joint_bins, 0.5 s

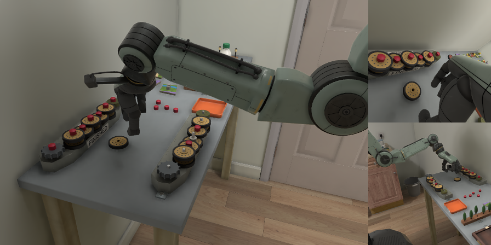R joints -20 19 85 -30 -82 54, 665 121 808, -1 0 -100, 82 -58 -1, 35, tips 21 19 135, 20 94 137, 8 52 89, -13 49 79. Torso joints 654. Base. Camera 185 562 1198, 50 -70 -51, -80 -59 3

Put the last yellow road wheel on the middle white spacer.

128 151 78 119 141 161 77 128 128 128 128 128 128 128 128 128 128 128 128 128 128 128 128
